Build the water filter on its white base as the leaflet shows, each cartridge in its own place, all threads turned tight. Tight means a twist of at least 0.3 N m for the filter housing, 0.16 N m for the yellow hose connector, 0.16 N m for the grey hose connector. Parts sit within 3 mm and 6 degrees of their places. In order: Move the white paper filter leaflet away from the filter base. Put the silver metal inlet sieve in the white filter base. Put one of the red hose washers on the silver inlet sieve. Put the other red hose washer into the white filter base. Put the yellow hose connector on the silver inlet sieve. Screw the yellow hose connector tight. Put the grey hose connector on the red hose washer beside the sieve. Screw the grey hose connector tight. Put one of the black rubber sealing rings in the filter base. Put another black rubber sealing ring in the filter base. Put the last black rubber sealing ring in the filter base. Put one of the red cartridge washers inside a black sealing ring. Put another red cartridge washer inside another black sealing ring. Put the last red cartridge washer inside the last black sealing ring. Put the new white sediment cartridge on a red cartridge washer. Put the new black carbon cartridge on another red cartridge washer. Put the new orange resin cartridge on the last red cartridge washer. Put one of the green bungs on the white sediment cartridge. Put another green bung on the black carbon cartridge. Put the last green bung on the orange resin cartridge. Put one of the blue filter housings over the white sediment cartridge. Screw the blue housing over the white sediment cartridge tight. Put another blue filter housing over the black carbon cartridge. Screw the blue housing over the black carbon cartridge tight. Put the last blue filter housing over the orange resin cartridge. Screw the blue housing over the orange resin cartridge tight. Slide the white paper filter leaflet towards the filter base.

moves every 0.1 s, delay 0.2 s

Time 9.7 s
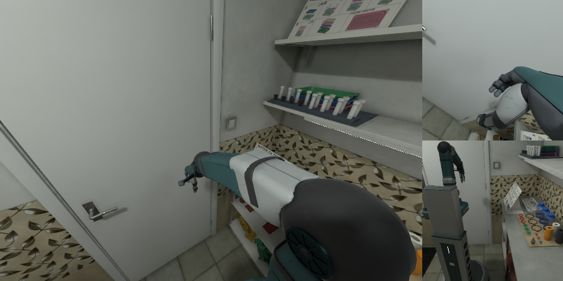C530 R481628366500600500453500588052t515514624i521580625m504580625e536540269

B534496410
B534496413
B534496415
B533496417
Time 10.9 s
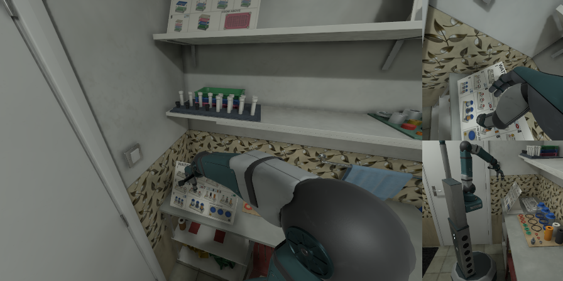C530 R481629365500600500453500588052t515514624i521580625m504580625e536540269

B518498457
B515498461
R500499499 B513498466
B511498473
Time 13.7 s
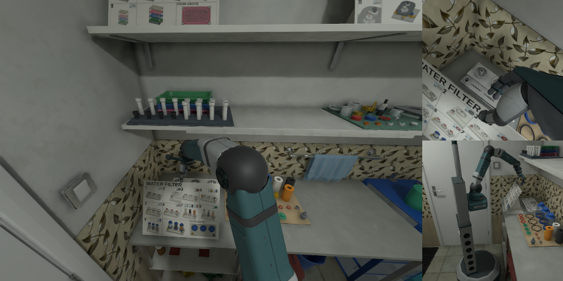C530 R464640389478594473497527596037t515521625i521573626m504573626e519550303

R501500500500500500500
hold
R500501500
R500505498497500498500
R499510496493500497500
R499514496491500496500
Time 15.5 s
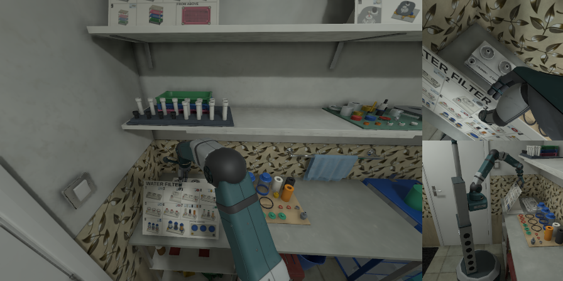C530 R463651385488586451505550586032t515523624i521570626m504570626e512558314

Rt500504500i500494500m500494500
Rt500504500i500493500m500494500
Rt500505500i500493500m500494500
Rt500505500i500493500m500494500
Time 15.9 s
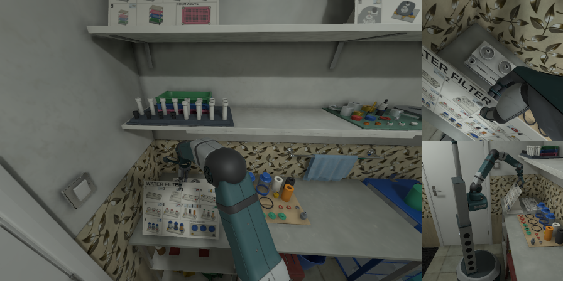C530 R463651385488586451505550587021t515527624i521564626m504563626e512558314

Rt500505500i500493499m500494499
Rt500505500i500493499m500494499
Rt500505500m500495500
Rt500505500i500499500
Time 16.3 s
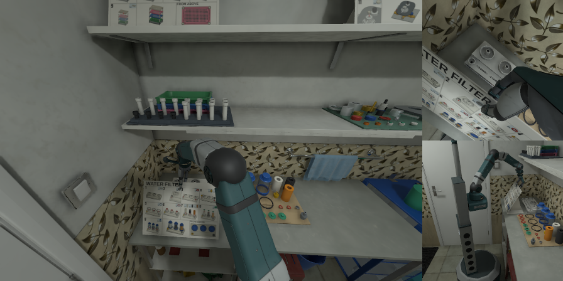C530 R463651385488586451505550587005t516534625i521554626m504555625e512558314

Rt500502500i500499500m500499500
Rt501512495i499491496m500496497
Rt502523490i498483492m500492495
Rt504531484i498478488m501489493
Ri497480489
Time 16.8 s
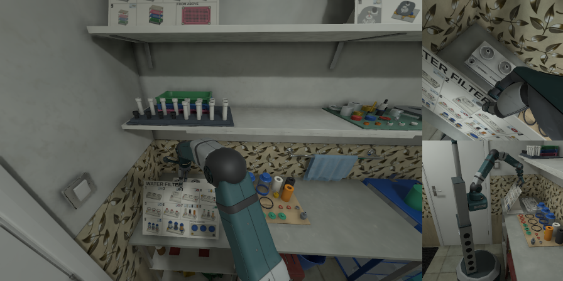C530 R463651385488586451505550587000t516538625i521552626m504552626e512558314

Rt503531485i495479490
R500498500i497479489m500489494
R500497500
R500496500
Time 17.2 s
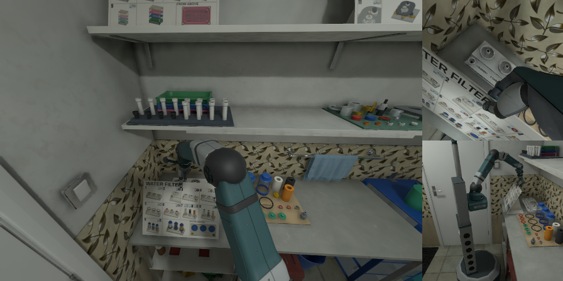C530 R463651385488586451505550587000t516539624i521551625m506551625e512558314

R500495500
R500495500
R500495500
R500496500
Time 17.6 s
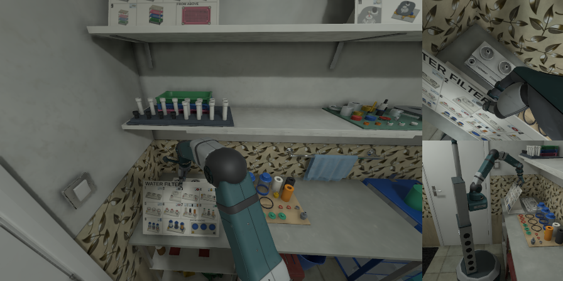C530 R463650385488586451505550587000t516538624i522550625m508551624e512557313

Rt504531484
hold
R500499500
hold
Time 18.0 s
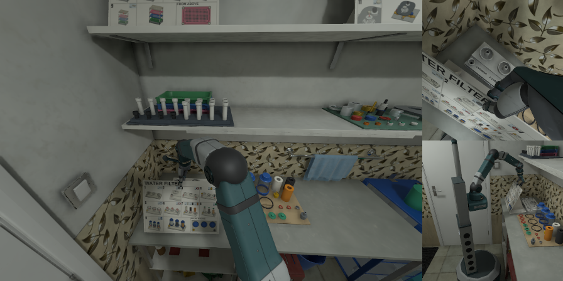C530 R463648385488586451505550587000t516538624i522550625m508551624e512557313

R500497497
R500494493t505532484i497480490m497489494
R500492488500501500500
R499492486
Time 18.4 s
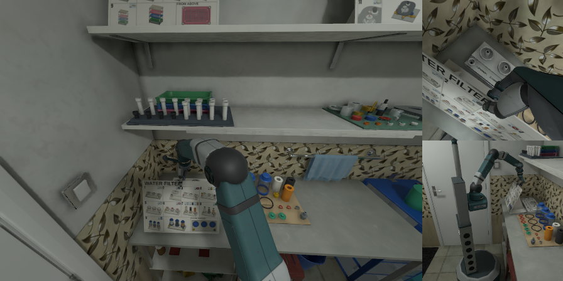C530 R463648384488586451505550587000t516538624i522550625m508551624e513557313

R498492484499501501500
R497492483499502501500
R494492483
R493494485500501501500
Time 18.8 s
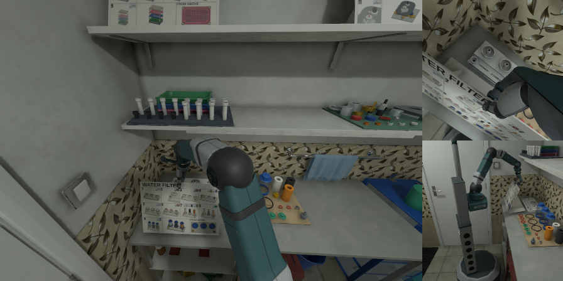C530 R463645378486586451506550586000t516538624i521550625m508551624e514554308

R493495487500501501500
R494496488499501501500t506532484i498480489m497488494
R496496491
R498497493499501500500t507532484m499490495
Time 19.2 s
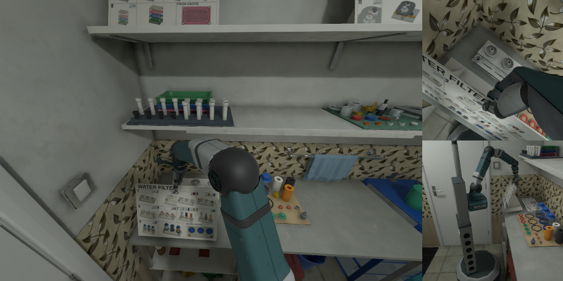C530 R460642372484586452507550587000t516538624i521550625m508551624e515551303

R499498496m502494497
hold
hold
R499499500
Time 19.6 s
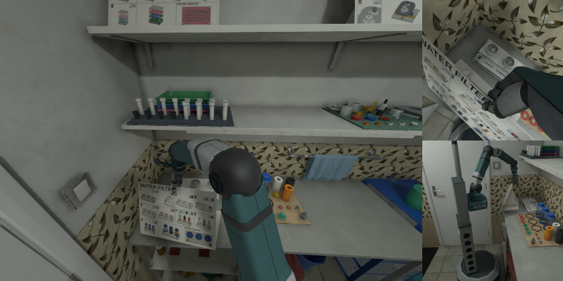C530 R459642370483586451508550586000t517538624i521550625m504549624e515550301

hold
hold
R500499499
hold
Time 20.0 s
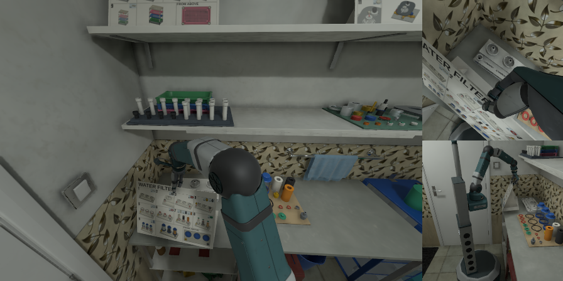C530 R459642370483586451508550586000t516538624i521550625m503550625e515550301

hold
Rt505532484i498479489
hold
hold
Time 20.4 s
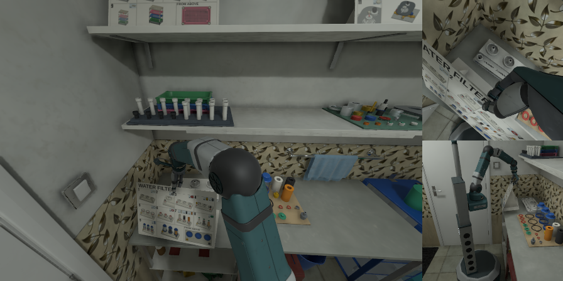C530 R459642369483586451508550586000t516538624i521550625m503550624e515550301

R498499496500499500500
R496500492
R496500488500498500500
R496501487500498500500
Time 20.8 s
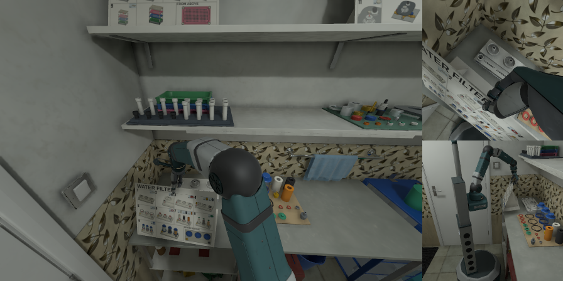C530 R458642368484586451507550586000t516538624i521550625m503550625e515550301

R495501487500498500500
R494502487500498500500
R494502487500498500500
R495503486
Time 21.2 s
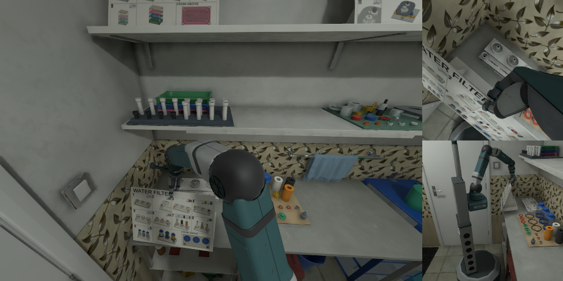C530 R456642363485586451504550586000t516538624i521550625m503550625e515548298

R495504487499499500500
R496505489500499500500
R498507493500499500500t504532484
R501507499
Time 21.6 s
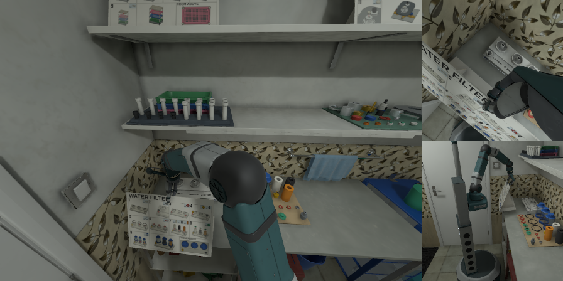C530 R454644358486586450502550586000t516538624i521550625m503550625e515548296

R504506505
R504505510
R503504512
R502504513
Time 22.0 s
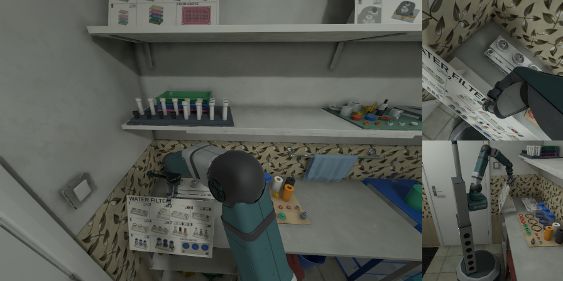C530 R455648358486586451502550587000t516538624i521550625m503550625e515548296

R501504513
R501504512500501500500
R501503510
R501502507
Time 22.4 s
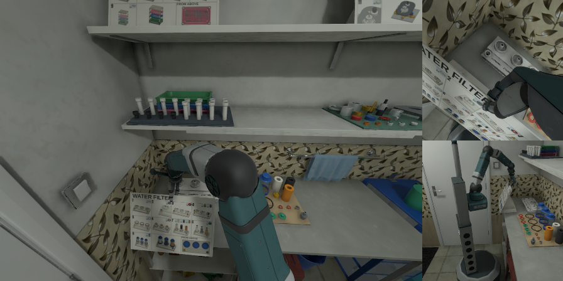C530 R456649364486586451502550587000t516538624i521550625m503550625e513550300

R500501503
hold
Rt504531484m502492496
R500500500
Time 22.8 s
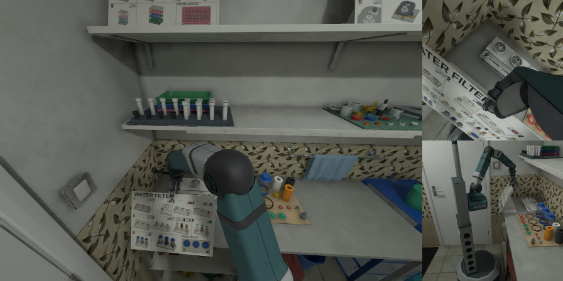C530 R456650366486586451503550587000t516538624i521550625m503550625e512551302

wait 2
Rt501517494i499489495m500496498
Rt499500500i500499500m499500500
Rt500498500i500502500m500502500
Rt500496500i500504500m500504500
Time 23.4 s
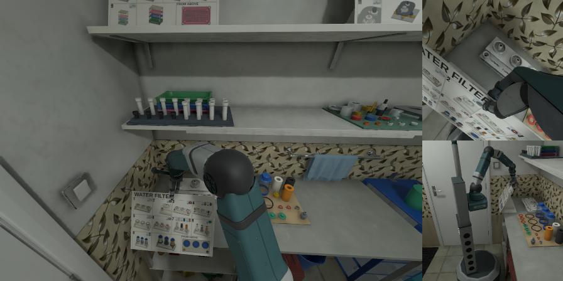C530 R456650366486586451503550587000t516538624i522551625m505551625e512551303

Rt500491500i500512500m500513501
Rt500482500i500522500m500516500
Rt500487500i499522498m500514500
Ri499513499m500510500
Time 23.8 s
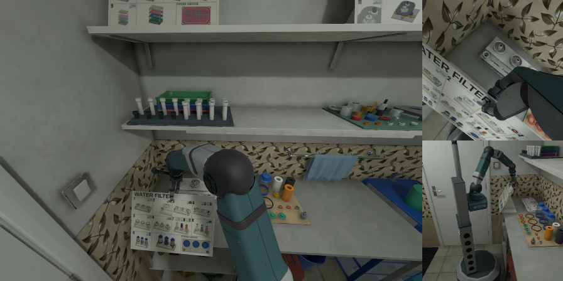C530 R456650366486586451503550587008t516533624i522556626m505557625e512551303

Ri499502500
Ri500497501
R501498501501499501500
R501493502504499503500
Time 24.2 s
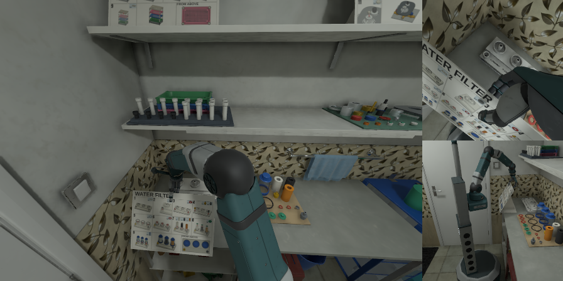C530 R456650366486586451503550587039t516520624i521576625m505572625e512551303

R501488504507499504500
R501486505509498506500
R501484506511498506500
R502484506511498506500
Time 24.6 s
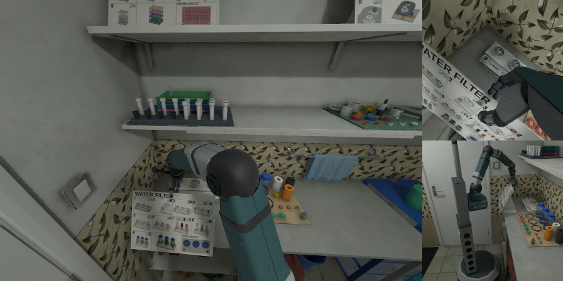C530 R456648367484588456500545589038t516520624i521573625m505573626e514549300

R502486506510498505500
R501488505508498504500
R500492503505499503500
hold
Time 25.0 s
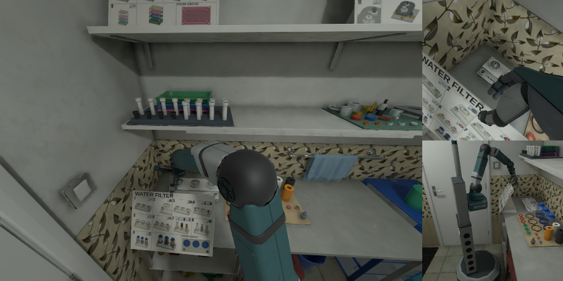C530 R456641371477592469493530595038t516520624i521573625m505573626e519546294

hold
hold
hold
hold
Rt499497501i499505501m500496498
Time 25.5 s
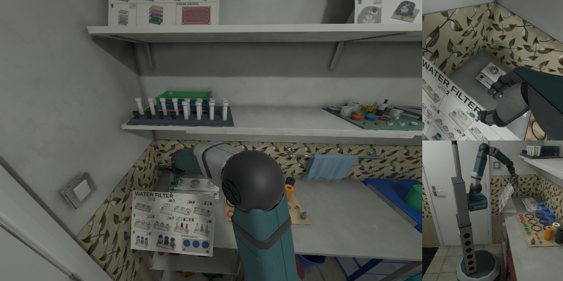C530 R456639371475593473492526596038t516520624i521573625m505573626e521545292

Rt500487502i498516502m500483487
Rt500476500i496524500m501473469
Rt500474498i495523498m501477461
Rt500481497i496517497m502489468
Rm501497483
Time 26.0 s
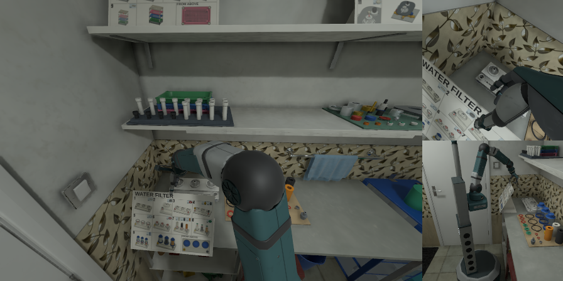C530 R456639371475593473492526596054t515502626i518593627m505549602e520545292

Rm500499493
Rm500500495
hold
Rm500501498
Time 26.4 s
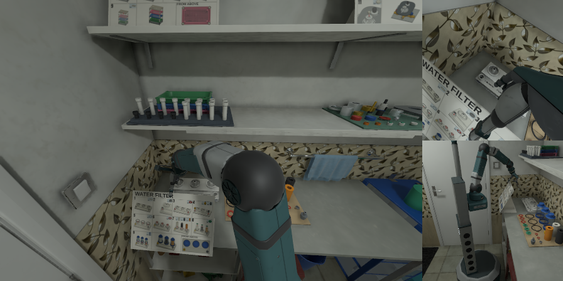C530 R456639371475593473492526596070t515488623i515604624m506543577e520545292

hold
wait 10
R513498500500502500500t500512501i500491501
R526497501500504500500t500516501i500487501
R539497502501507500500t500514500i500487500
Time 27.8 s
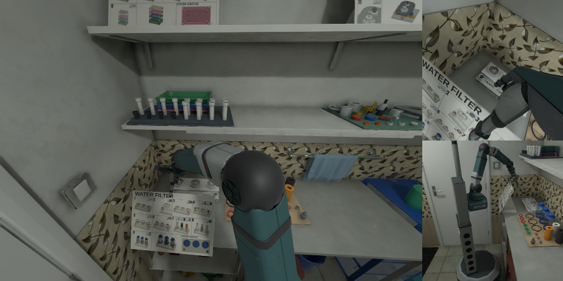C530 R457639371475593473492526596070t515489623i515604624m506544574e521545292

R547498503501508500500t500511500i500489500
R552500504501509499500t500514500i500487500
R554502506501509499500t500514500i500487500
R555504507501509499500t500512500i500488500
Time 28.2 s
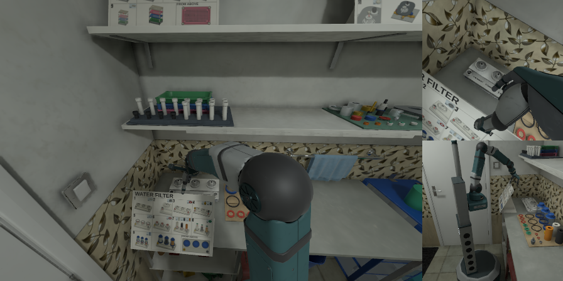C530 R474638372472593477503524597043t515507624i515586625m506544574e527543287

R556505507502509498500t500509500i500490500
R556505506502509498500t500504499i500493499m500500499
R555506505502509498500t500501500i500497500m501500500
R556508506502508497500t500502499i500496499m501500500
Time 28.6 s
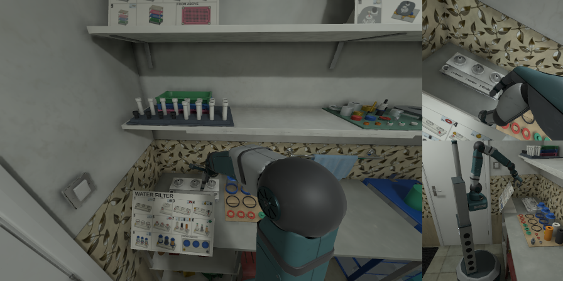C530 R496640375470594484517522596021t515522624i515571625m506544574e533541282

R556510506501508497500t501515497i502484496m500500498
R556511505501508497500t500503500i500497500m499500500
R555513504502507496500t501512497i501490497m499500498
R555514504502507496500t499493502i498509502m500500502
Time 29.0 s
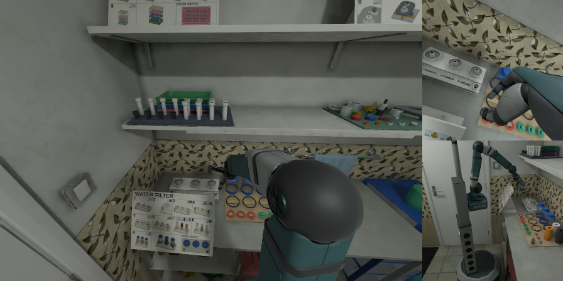C530 R518644377471595490530519594007t516530623i516561623m507544573e536541281

R555515503502507496500i499508502
R555515503502506496500
R555516503501506495500
R555517503501506495500
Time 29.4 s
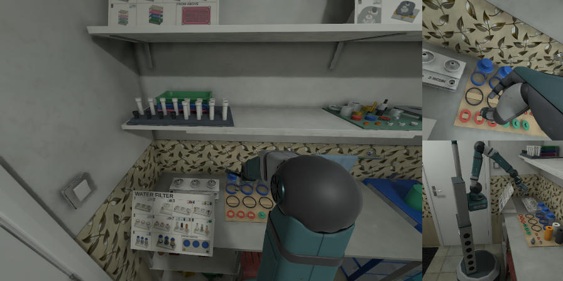C530 R540650379475597495540515590015t515526624i515567625m506544574e538541284

R554517503501506495500
R554516503501505495500
R554516503501505495500
R554517503501505495500
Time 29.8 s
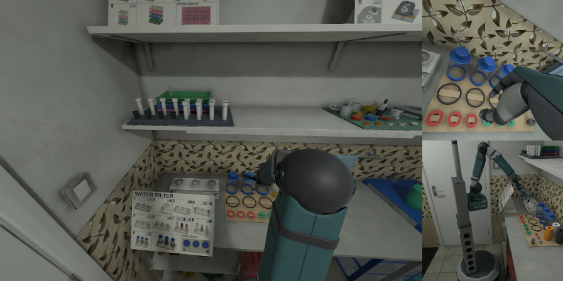C530 R562657381481598498549511587017t515524625i515569625m506544575e543543291

R553517503500504495500
R553517503500504495500
R553518502500504495500
R553519502500504496500
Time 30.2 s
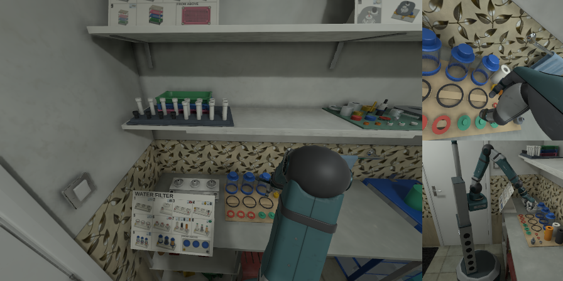C530 R584664383487599500555507583017t515524625i515569625m506544575e551547299

R553519503500504496500
R552519503500504496500
R552519503500504496500
R551520505500504496500
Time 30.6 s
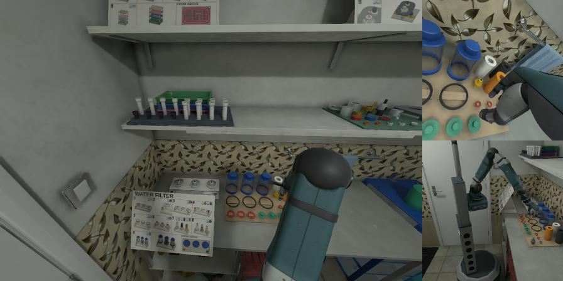C530 R606672384493600500560505580017t515524625i515569625m506544575e561553307

R550521506500503497500
R549522506500503497500
R546523506501503497500
R538524506501503498500
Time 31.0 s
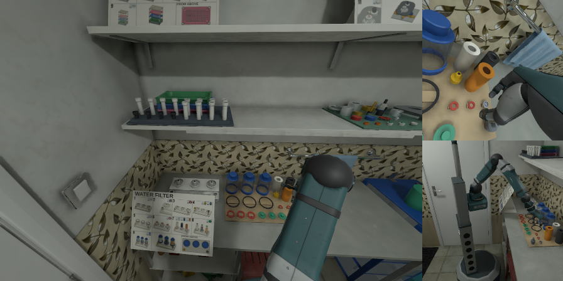C530 R627680387497600499565503576017t515524625i515569625m506544575e573563314

R529524505500502498500
R519522503
R509518502
R504510500
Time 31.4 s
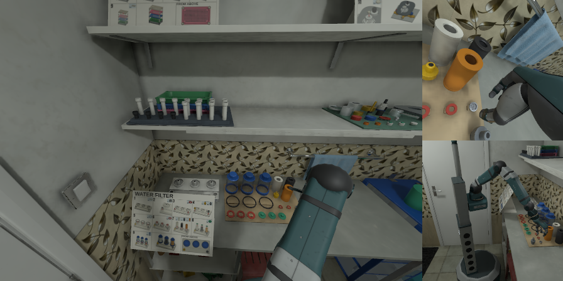C530 R642691389499600499567501574017t515524625i515569625m506544575e583574319

hold
R500499500
hold
hold
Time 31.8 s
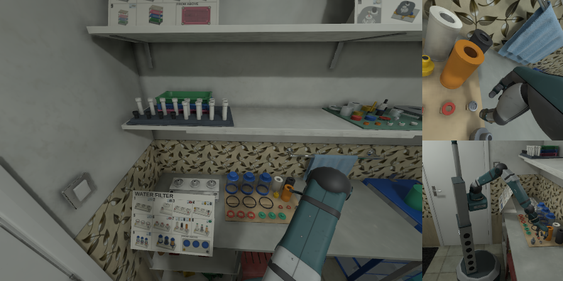C530 R644694390500600499567501574017t515524625i515569625m506544575e586579321

hold
R500500500
hold
R500500501
hold
R500500500
hold
R498506501
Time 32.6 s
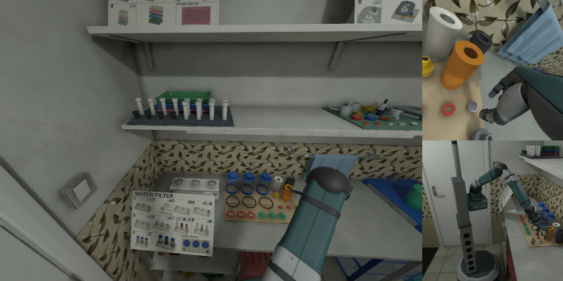C530 R644694390500600500567500574017t515524625i515569625m506544575e585579321

R495516503500499500500
R494522504
R496522503
R498519501
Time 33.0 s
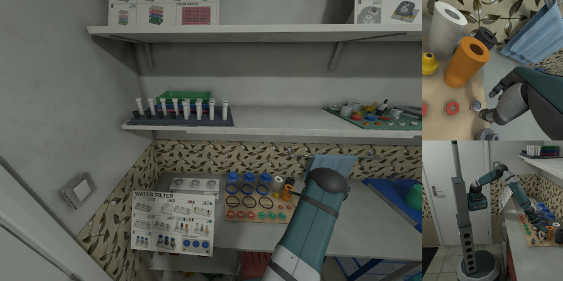C530 R642699391500600500567501574017t515524625i515569625m506544575e586580322

R499513501
R499508500
hold
hold
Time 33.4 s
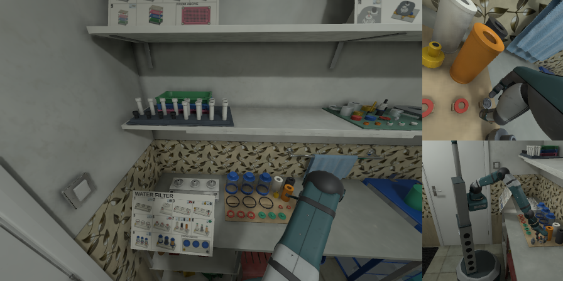C530 R642706391500600500567501575017t515524625i515569625m506544575e587586325

R500500500t501507500i500495500
hold
Rt500506500i500495500
Rt500501500i500499500
Rt500504499i500495499m500500499
